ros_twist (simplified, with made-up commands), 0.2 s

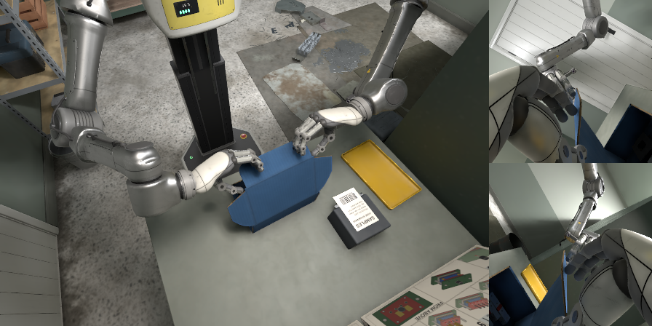R 612 -93 218, 26 62 -74, -34 78 53, 59, tips 13 14 134, 25 89 136, 7 90 135, -12 90 131. L 611 90 219, 27 -61 -74, 32 78 -53, 41, tips 14 -24 133, 24 -82 135, 6 -81 135, -11 -81 132. Base. Camera 876 -201 766, -47 19 -86, 43 90 -3

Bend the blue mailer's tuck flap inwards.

right_twist: {linear: {x: -0.041, y: 0.004, z: -0.028}, angular: {x: -0.49, y: -0.33, z: 0.23}}
right_gripper: {position: 0.059}
right_thumb: {thumb_x: 0.000, thumb_y: 0.000, thumb_z: 0.000}
right_index: {index_x: 0.000, index_y: 0.000, index_z: 0.000}
right_middle: {middle_x: 0.000, middle_y: 0.000, middle_z: 0.000}
right_ring: {ring_x: 0.000, ring_y: 0.000, ring_z: 0.000}
left_twist: {linear: {x: -0.043, y: -0.006, z: -0.033}, angular: {x: 0.57, y: -0.34, z: -0.22}}
left_gripper: {position: 0.043}
left_thumb: {thumb_x: -0.001, thumb_y: 0.014, thumb_z: -0.003}
left_index: {index_x: 0.003, index_y: -0.008, index_z: -0.001}
left_middle: {middle_x: 0.000, middle_y: 0.000, middle_z: 0.000}
left_ring: {ring_x: 0.000, ring_y: 0.000, ring_z: 0.000}
cmd_vel: {linear: {x: 0.000, y: 0.000}, angular: {z: 0.00}}
